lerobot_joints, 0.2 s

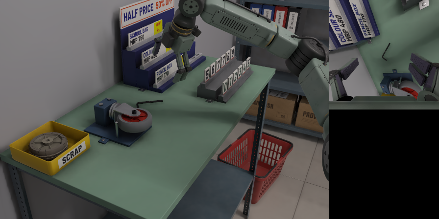R joints 91 101 -66 90 84 -96 -45, 654 -435 145, 31 -29 -91, -63 65 -42, 120. Torso joints 575. Base. Camera 563 602 559, 8 -87 -48, -100 -9 0
{"j1.pos": 91.5, "j2.pos": 101.2, "j3.pos": -66.0, "j4.pos": 90.5, "j5.pos": 84.1, "j6.pos": -95.6, "j7.pos": -45.0, "grip.pos": 100, "t1.pos": 575.3, "forward.pos": 0.0, "left.pos": 0.0, "turn_left.pos": 0.0}

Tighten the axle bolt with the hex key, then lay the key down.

{"j1.pos": 93.6, "j2.pos": 102.6, "j3.pos": -66.0, "j4.pos": 94.1, "j5.pos": 83.6, "j6.pos": -93.5, "j7.pos": -70.6, "grip.pos": 100, "t1.pos": 575.8, "forward.pos": 0.1, "left.pos": 0.0, "turn_left.pos": 0.0}
